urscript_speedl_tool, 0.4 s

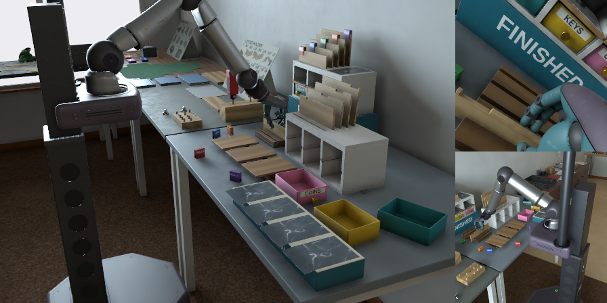R 172 565 1727, 6 100 3, 93 -7 36, 18, tips 15 30 124, 24 63 125, 6 63 125, -10 40 66, -21 39 59. Base. Camera 630, -1 36 93, 100 3 0

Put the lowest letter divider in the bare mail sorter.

speedl(in_tool([0.000, 0.000, 0.000, 0.00, 0.00, 0.00]), a=5)
rq_move(232)
set_thumb([0.000, 0.006, 0.000])
set_index([-0.002, -0.014, 0.000])
set_middle([0.000, -0.011, 0.000])
set_ring([0.000, 0.000, 0.000])
set_little([0.000, 0.000, 0.000])
set_base([0.000, 0.000, 0.000])
